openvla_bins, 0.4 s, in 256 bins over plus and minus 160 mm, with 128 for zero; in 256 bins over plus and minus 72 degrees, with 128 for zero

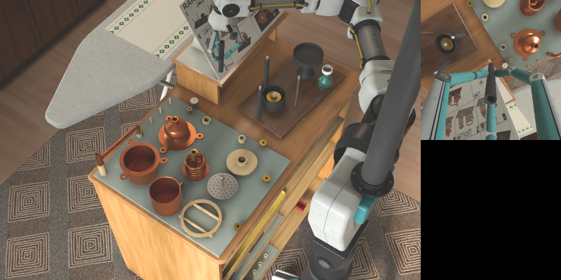R 36 -267 1792, -1 54 84, -99 -14 8, 12, tips 0 -12 199, 11 7 199, -11 6 199. Base. Camera 1615, -4 -58 -81

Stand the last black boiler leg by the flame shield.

202 126 127 128 128 128 0 128 130 127 127 127 128 129 127 127 128 128 128
